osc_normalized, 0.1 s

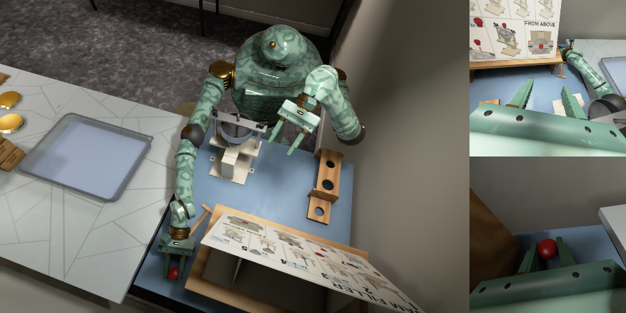R 947 -352 21, 89 -8 -45, -10 -99 -2, 34. L 619 -42 304, 61 -45 -65, -59 -80 0, 56. Base. Camera 1014 -197 875, -52 3 -85, -3 100 5

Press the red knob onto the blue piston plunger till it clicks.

[0.002, -0.002, 0.028, 0.001, 0.004, 0.000, 0.56, 0.000, 0.000, 0.000, 0.000, 0.000, 0.000, -0.01, 0.000, 0.000, 0.000]
